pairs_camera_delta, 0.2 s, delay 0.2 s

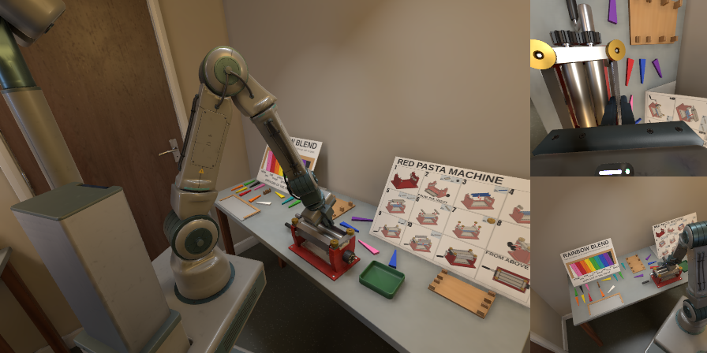R 217 161 819, 49 65 58, 64 -72 26, 8. Base. Camera 1371, -13 -92 -38

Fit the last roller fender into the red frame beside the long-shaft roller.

position x=+0 y=+1 z=+1 rotation rx=-0.1 ry=+0.0 rz=+0.0 grip=+10 | base forward=+0 left=+0 turn_left=+0.0
